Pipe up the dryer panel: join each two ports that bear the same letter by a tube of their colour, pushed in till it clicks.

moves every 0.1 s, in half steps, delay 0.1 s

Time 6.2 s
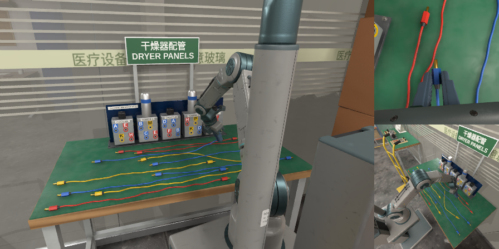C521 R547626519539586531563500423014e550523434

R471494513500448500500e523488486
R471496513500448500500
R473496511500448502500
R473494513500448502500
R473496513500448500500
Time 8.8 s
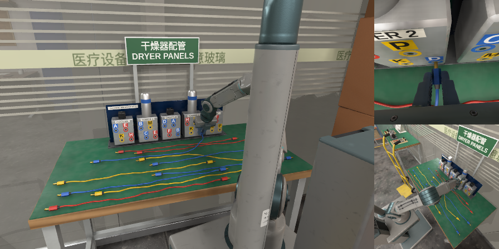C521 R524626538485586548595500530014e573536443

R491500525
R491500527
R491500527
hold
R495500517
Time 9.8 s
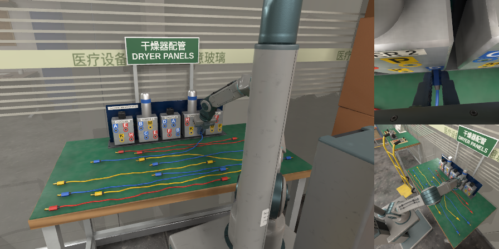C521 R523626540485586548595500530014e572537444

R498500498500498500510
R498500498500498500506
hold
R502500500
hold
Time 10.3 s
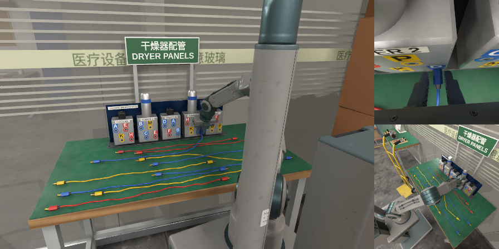C521 R523626540484586548595500531024e573537443

hold
hold
hold
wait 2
R502480480500494500500
R500462455500484500500e535474466
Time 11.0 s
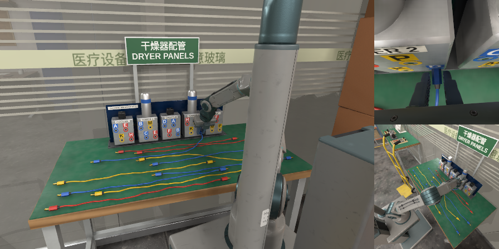C521 R523626539484586548595500531020e574536442

R487458428500470500500e548472458
R465470416500456500504e550480462
R435484421500448500500e538498481
R415496433498446500500e525522507
R398506446498446500500e513540531
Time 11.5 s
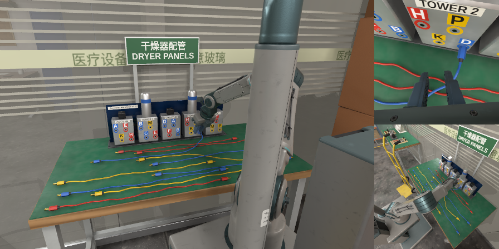C521 R516618522470586541581500559024e583532435

R390508455500444500500
R388510459500444500500
R387510461498446500500
R387508461498446500500
R389508461500446500500e451566554
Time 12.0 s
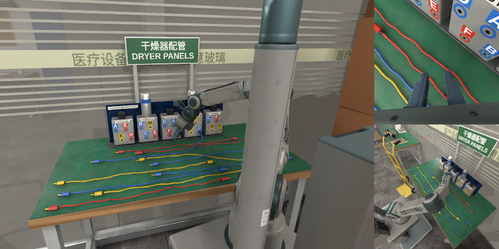C521 R487620509454587521541500591024e580544446

R389510461500446500500
R391510461500446500500
R399508463500450500500
R412506467500458502500
R433506475500468502500
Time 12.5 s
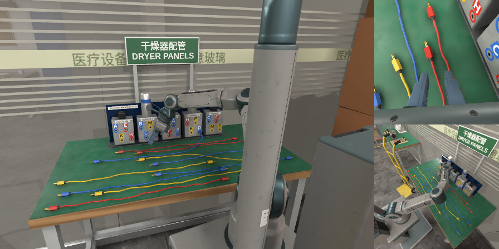C521 R455622498451587493487500599024e558562459

R454504483500478500500
R477502492502488500500e477516506
hold
hold
hold
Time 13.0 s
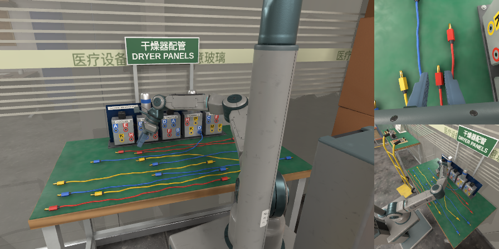C521 R446623494452587487473500596024e552566461

R502516502
R503534507498500500500
R503540507498498500500
R501534504
R502530500
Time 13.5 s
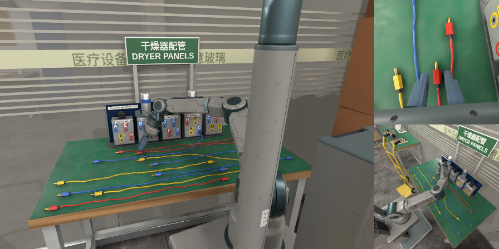C521 R447630495452586486472501596024e552570462

R502524500
R500512500
hold
hold
hold
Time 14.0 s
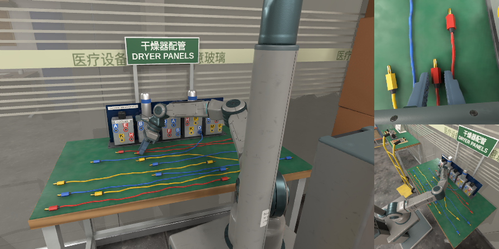C521 R447634496452587486472501596024e552571462

R500500500500500500476
hold
hold
hold
R504490501500506500500
R508472503500516500500
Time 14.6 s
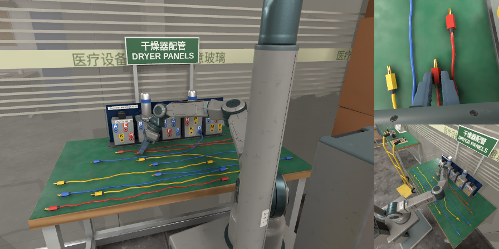C521 R447634496452587486473501596014e552570462

R515462507500528500500e525460488
R526468513500540500500e532450483
R535478519500548500500e535442478
R541484520500550500500e529436473
R543488520500552500500e522434468
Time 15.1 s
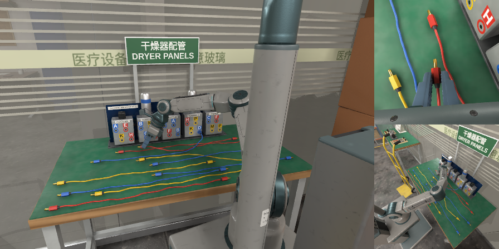C521 R452626498450587501502501600014e558560459

R543492520500552500500e511432463
R545494521500552500500e499430461
R545494521500552500500e487430459
R545496521500554498500e477434459
R543496522500554498500e467440457
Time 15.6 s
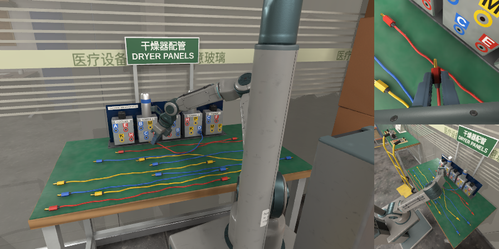C521 R466624505457587527553500585014e559538446

R544496524500552500500
R546496527500552500500
R545498533500552500500
R544502539500550500500
R540508546500544500500
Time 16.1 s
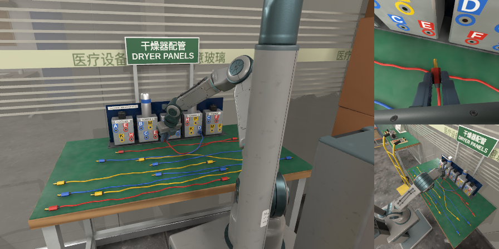C521 R477624511473587542585500553014e551528439

R531510551500534500500
R519510538500522500500
R509506518
hold
hold
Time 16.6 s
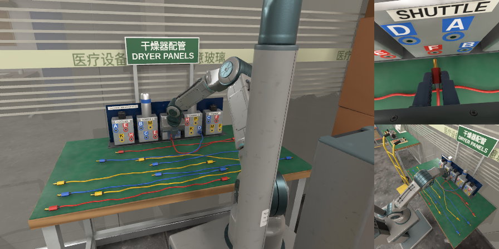C521 R484626522486587548596500528014e545530440

hold
hold
R499498506500504500500
R495498513502506500500
R495498515
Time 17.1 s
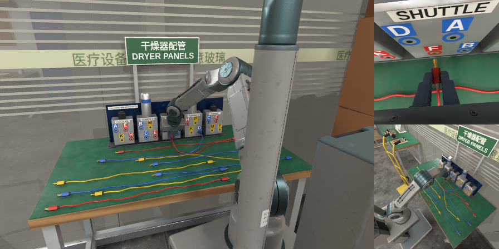C521 R484626522486587548596500527014e545530440

R495500515
R497500518e503516515
R494500519
R494500523
R494500523
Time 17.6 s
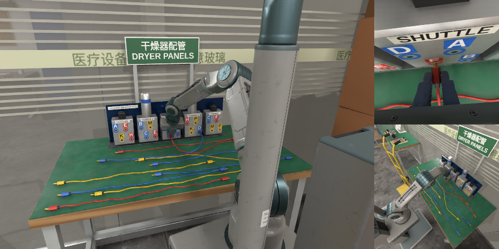C521 R482626526487587548597500526014e544533443

R493500525
R494500521
hold
R495500517
R497500508
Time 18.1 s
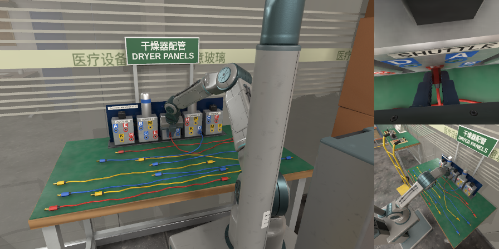C521 R482626528488588547597500526014e544535444

R500500500
R500500498
hold
hold
R500500500500500500510
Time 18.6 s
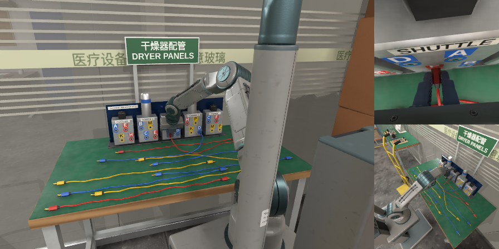C521 R482626528487586549597500526014e544534443

R500500500500500500506
hold
hold
hold
hold
R504480478500492500500
